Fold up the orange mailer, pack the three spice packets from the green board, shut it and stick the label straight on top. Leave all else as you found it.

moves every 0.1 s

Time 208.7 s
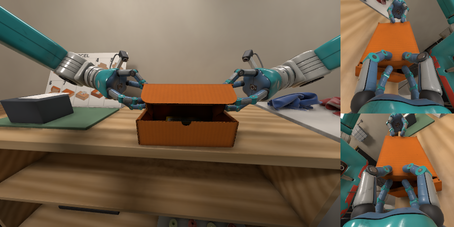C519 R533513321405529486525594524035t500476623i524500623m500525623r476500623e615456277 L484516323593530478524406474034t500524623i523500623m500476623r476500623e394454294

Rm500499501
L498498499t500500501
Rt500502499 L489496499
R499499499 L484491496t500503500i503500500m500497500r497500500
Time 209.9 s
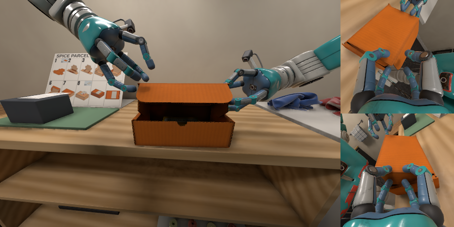C519 R533513321405529486525594523034t500476623i524500623m500524623r476500623e615456277 L485503313570571490571430507047t500531623i530500623m500470624r470500623e409417278

L513491492494480525500e553464475
L511494494496485517500i502500500r498500500e538478483
L505497497e517492493
Le504499499
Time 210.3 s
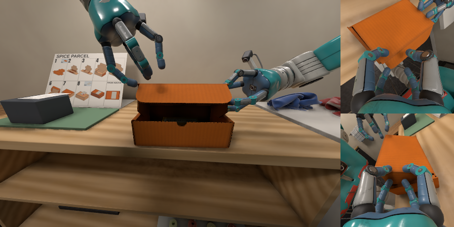C519 R533514321405529486525594523035t500476623i524500623m500524623r476500623e614456277 L488501311551586498583451526052t500533623i532500623m500468624r468500623e424406271

hold
hold
L501498499
L503497500501500499500
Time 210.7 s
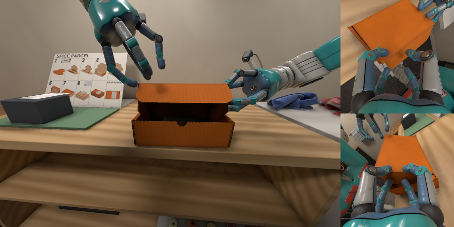C519 R533514321405529486525594523035t500476623i524500623m500524623r476500623e615456277 L488501311552586498583451526052t500533623i533500623m500468624r468500623e425406271

L508495502502499498500
L514493505503497495500
L520490509505496493500e503502502
L525486512507495492500e506501502
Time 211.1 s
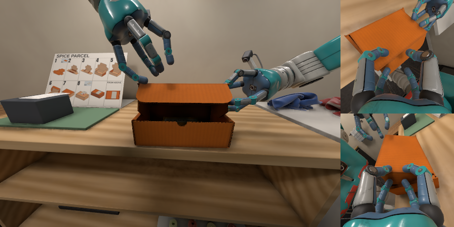C519 R533514321405529486525594523035t500476623i524500623m500524623r476500623e615456277 L494499314557582503579444527052t500533623i533500623m500468624r468500623e425407272

L530483514509493491500e506501502
L531481516509491489500e505502504
L530480518509489490500e506503504
L529479519509487491500e507503505
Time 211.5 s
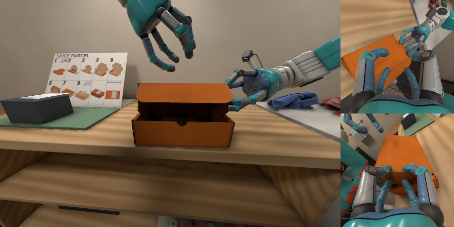C519 R533514321405529486525594523034t500476623i524500623m500524623r476500623e615456277 L508491322566572522566430528052t500533623i533500623m500468624r468500623e429407273

L526481517508485493500e507503505
L521483515507484495500e507504505
L517486512505483498500e507505506
L511492507501483502500e507505506
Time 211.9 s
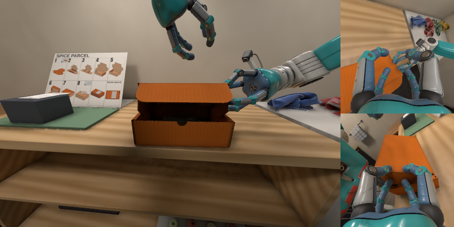C519 R533514321405529486525594523035t500476623i524500623m500524623r476500623e615456277 L517485329563564545554423535052t500533623i533500623m500468624r468500623e432409275

L504498503499483505500e507505506
L496503502497484509500e508504505
L489506501495487513500e508504504
L485509496493490516500e507504504
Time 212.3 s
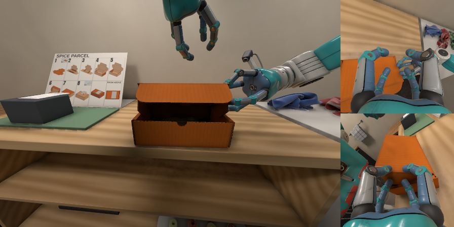C519 R533514321405529486525594523034t500476623i524500623m500524623r476500623e615456277 L516487331542573554554432550052t500533623i533500623m500468624r468500623e436411277

L484512489490493517500e507503504
L485512483487495517500e507503503
L487510478485497516500e507503503
L489508474484500514500e505503503
